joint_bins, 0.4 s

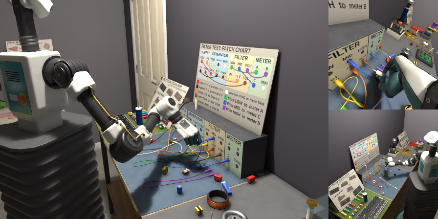R joints -4 41 108 0 -104 123, 355 -530 115, 30 -11 -95, -40 -92 -2, 0, tips 18 37 105, 18 57 107, 6 45 63, -10 43 56, -22 42 51. Torso joints 446. Base. Camera -617 -922 637, 83 47 -32, 48 -88 -3

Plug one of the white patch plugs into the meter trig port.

108 168 95 173 154 168 0 128 128 128 128 128 128 128 128 128 128 128 128 128 128 128 128 128 128 128
